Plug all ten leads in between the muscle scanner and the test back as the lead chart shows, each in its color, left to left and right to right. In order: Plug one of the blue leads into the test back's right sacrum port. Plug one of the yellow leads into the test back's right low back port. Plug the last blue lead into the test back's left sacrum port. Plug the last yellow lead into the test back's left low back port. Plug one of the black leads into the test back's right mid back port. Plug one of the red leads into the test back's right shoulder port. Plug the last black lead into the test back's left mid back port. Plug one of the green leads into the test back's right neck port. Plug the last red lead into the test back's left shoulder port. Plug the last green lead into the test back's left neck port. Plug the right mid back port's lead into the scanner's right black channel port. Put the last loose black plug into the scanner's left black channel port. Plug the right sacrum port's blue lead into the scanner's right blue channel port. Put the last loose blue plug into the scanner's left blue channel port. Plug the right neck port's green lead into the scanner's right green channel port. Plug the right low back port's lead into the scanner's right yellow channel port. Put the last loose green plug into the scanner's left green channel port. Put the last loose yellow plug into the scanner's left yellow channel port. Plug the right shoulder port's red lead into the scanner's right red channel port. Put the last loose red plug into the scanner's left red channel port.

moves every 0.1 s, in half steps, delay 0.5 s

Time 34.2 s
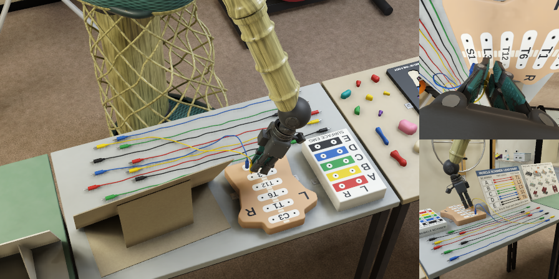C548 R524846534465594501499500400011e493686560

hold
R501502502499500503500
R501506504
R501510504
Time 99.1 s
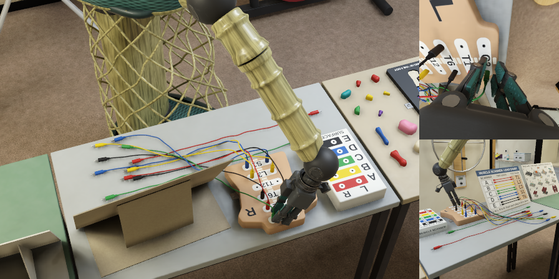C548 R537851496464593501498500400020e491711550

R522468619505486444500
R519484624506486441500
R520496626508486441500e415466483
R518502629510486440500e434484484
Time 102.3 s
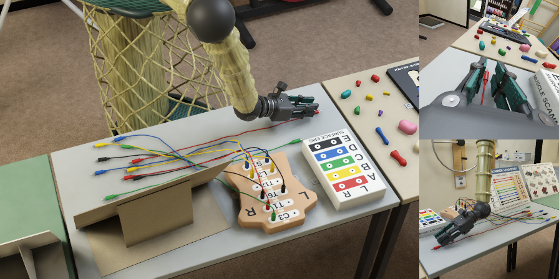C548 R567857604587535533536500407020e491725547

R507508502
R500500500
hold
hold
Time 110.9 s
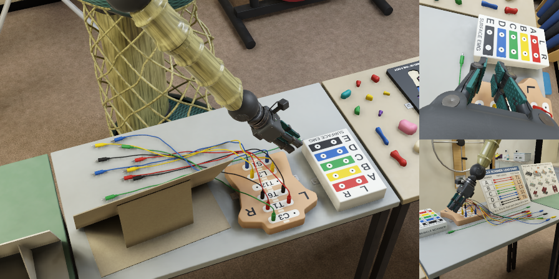C548 R546842556571569514520500402020e440703535

R515536514
R509520508502500499500
hold
hold
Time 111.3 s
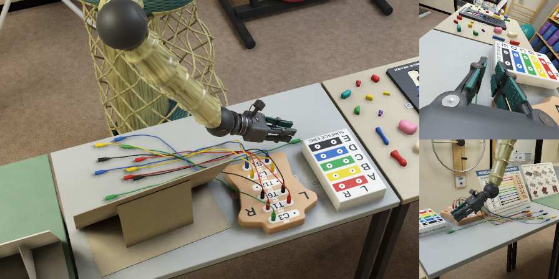C548 R545849571589539524526500403020e444722531

R500500500
R504504499498498501500
R506506498
R507506496498496501500
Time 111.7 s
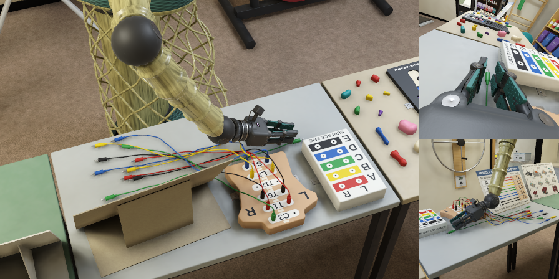C548 R547855574590535525526501404020e448727531

R507506496
R506506500
R505506503
R505506503
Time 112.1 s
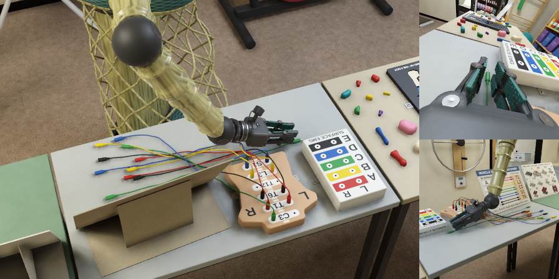C548 R548856574590535526527500404020e449728531

R507506502
R507506502
R506506500
R506508500
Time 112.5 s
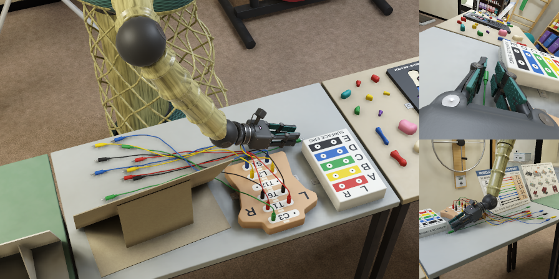C548 R549857573590535527529500404020e451728532

R505508503
R505506503
R500500500
hold
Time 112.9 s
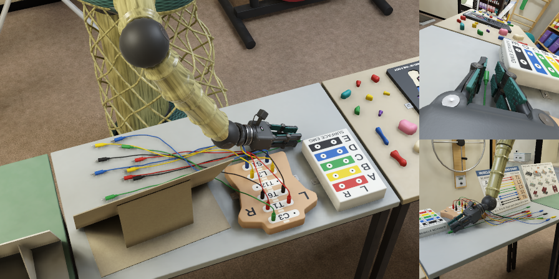C548 R550859573590536527529500404020e453730532

hold
hold
hold
R501500502
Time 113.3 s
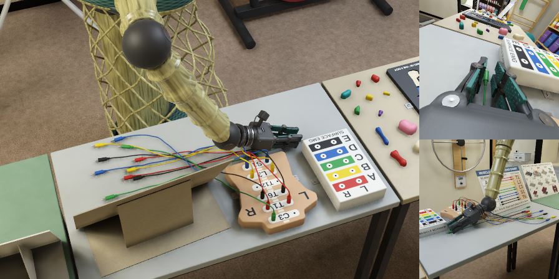C548 R551860573590535527529500404020e453730532

R501500502500500500480
hold
hold
hold
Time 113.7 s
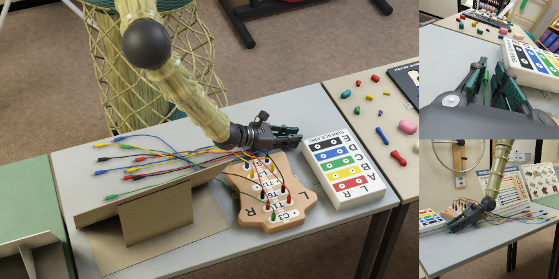C548 R551860573590535527529500404020e453730532

R500490500
R500468500
R500448494497500505500e461456496
R500436487495502516500e426446492
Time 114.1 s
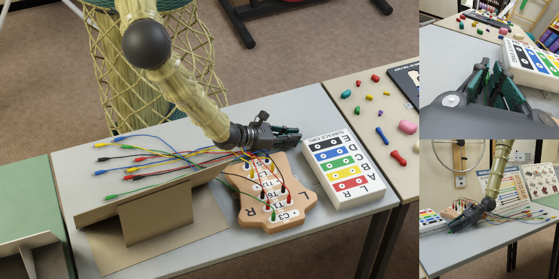C548 R551860573590535527529500404011e453730532

R500430481493502525500e423436497
R498436473491502532500e454416508
R499444465490502539500e490400520
R500448460488502542500
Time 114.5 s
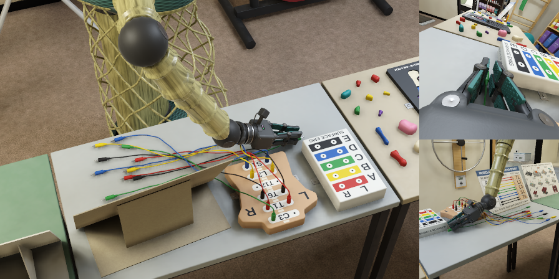C548 R551854572589537526528500404011e449725531

R497450444488504546500
R494454422486506553500
R495462407485506557500e499456515
R494472397486506559500e523470514
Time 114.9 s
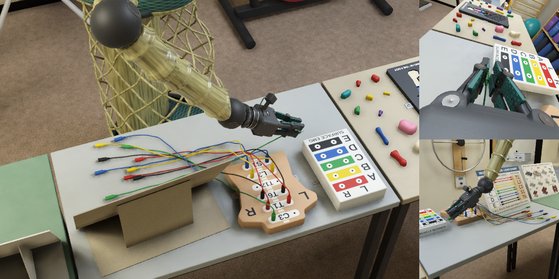C548 R550840566579558522527500404011e438709533

R493484393486506559500e561470520
R496490396484506562500e595474526
R498498396484506562500e619486529
R502508396486504561500e637504534
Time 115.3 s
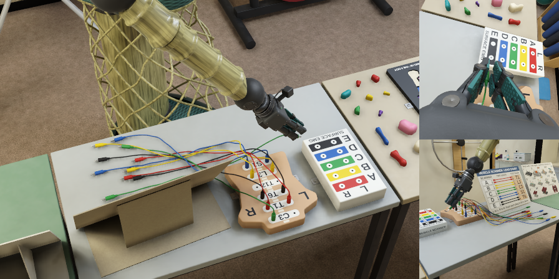C548 R549830551552584513524500403011e437693538

R509524396486504561500
R514538401486506561500
R521552422488504546500
R525562446492500526500
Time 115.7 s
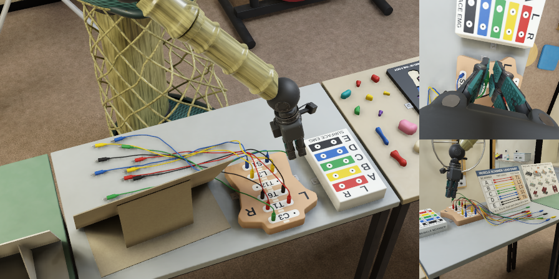C548 R547828528510599503520501402011e453689542

R516558465
R509548482496500501500
R504530494
hold
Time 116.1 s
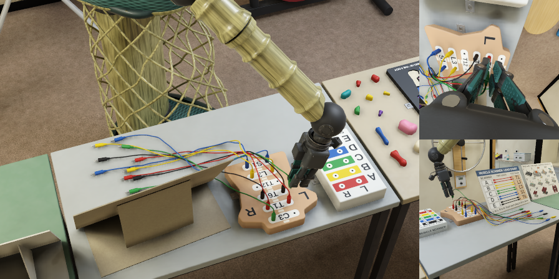C548 R549836507469595497516501401011e483702548

R503500501
hold
hold
R500504500496500499500
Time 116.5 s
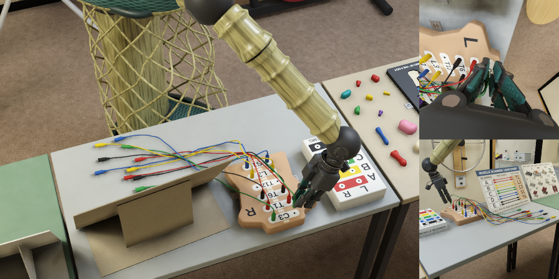C548 R552846503465594495516500401011e491713549

R500506500489500499500
R501506502489500499500
R501508502
R500510500
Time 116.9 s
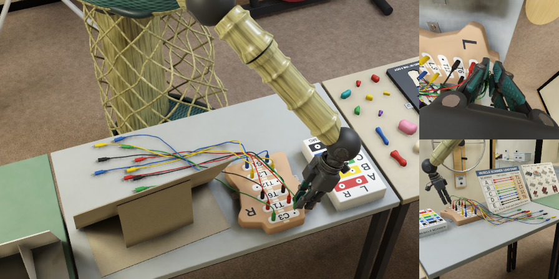C548 R552846503465594494516500401011e491713549

R500510500
R501510502
R501512502e510504505
R500512500e510504505
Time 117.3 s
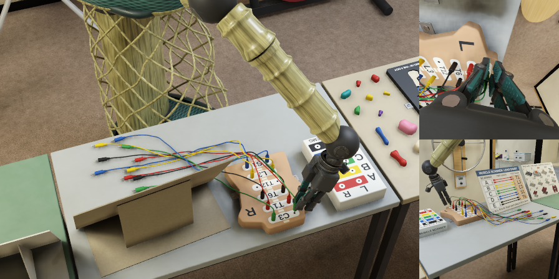C548 R552848503466593489516494401011e492712550

R500514500e504510501
R500514500e500508500
R500516500e499510498
R500518500
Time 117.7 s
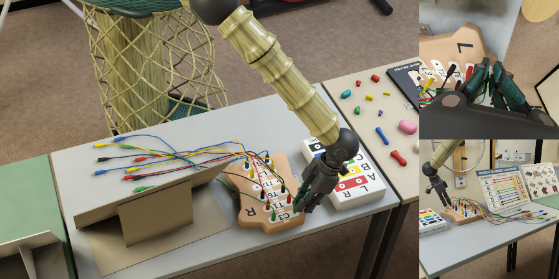C548 R552850502466593489516494401011e494714551

R500518500
R500500500500500500500
hold
hold
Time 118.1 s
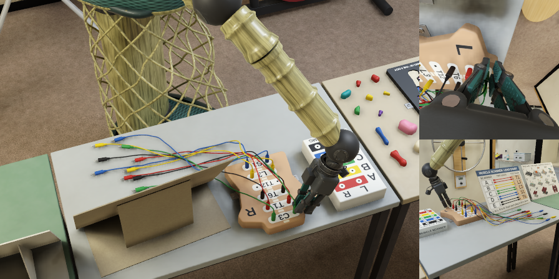C548 R552851503465593489516494401011e495715551

hold
hold
R500500500499500498500
R500500500499500498514
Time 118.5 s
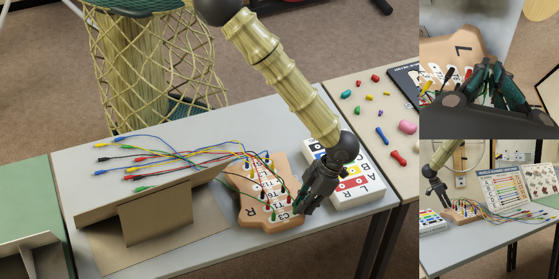C548 R552852503465593489516494401011e495715551

R500500500499498498509
hold
R501500502500500500500
R501496504
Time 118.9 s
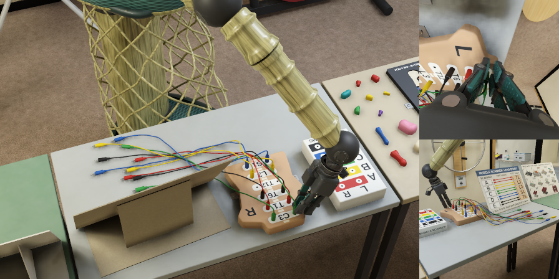C548 R552852503465593489516494401011e495715551

R504478507
R506454511
R486432521
R459418530501498497500
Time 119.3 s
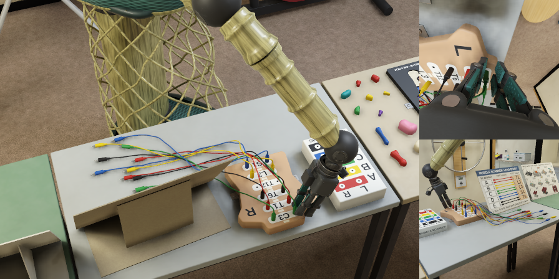C548 R552852502466593488516494402020e494715551

R432424537503482491500e417396489
R416440538506464486500e388398484
R417460537510452480500e367426473
R426474532514446477500
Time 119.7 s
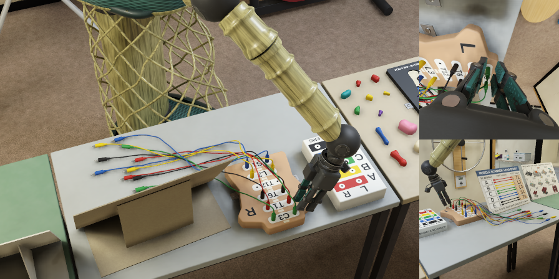C548 R552844505466593488516493402020e491707551

R428484530516444478500
R428486532519444479500
R428490532522444482500
R430494531522444484500e347540474
